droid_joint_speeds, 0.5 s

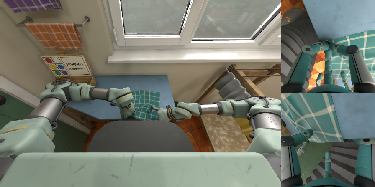R joints 59 50 -106 126 -143 35 56, 325 -66 1, 9 67 -74, -91 -25 -34, 80, tips 0 -49 147, 41 24 146, -41 24 147. L joints 66 27 -96 122 -151 106 78, 346 79 13, 0 0 -100, 97 26 0, 1, tips 0 11 144, 7 -2 144, -7 -3 144. Torso joints 375. Base. Head 0 54. Camera 98 -1 619, 58 0 -82, 0 -100 0

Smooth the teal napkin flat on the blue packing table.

[0.02, 0.02, 0.00, 0.03, 0.02, 0.01, -0.01, 0.53, 0.000, 0.013, 0.000, -0.011, -0.006, 0.000, 0.011, -0.006, 0.000, 0.00, 0.00, 0.00, 0.00, 0.00, 0.00, 0.00, 1.00, 0.000, 0.000, 0.000, 0.000, 0.000, 0.000, 0.000, 0.000, 0.000, 0.000, 0.000, 0.000, 0.000, 0.00, 0.00]
